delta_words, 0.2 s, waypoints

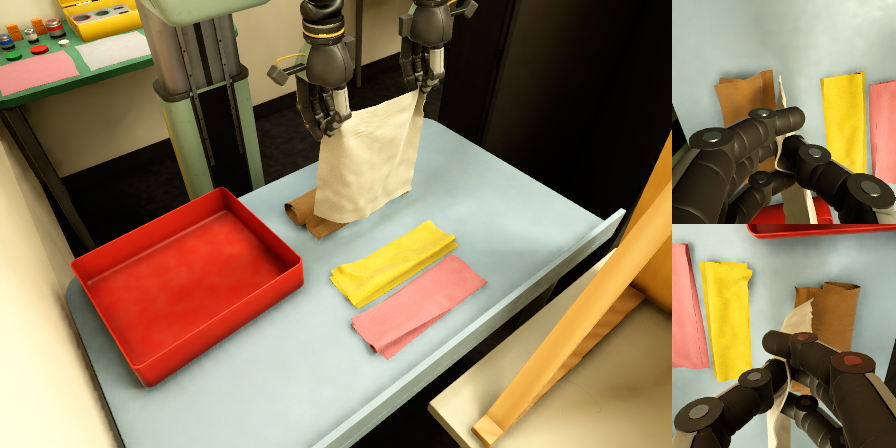R -22 424 659, 0 100 -1, -67 1 74, 0, tips 0 -6 145, 23 -4 145, 0 9 149, -23 -4 145. L 156 421 793, 5 100 2, 39 0 -92, 0, tips 0 7 145, 23 4 144, 0 -9 150, -23 4 144. Base. Camera 714, -1 70 71, 100 2 0

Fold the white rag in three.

R left 4 down 5 away 6 tipaway 0t500510495i500500500m500488495r500500500 L left 3 down 5 away 5 tipaway 0t500490495i500500500m500514495r500500500
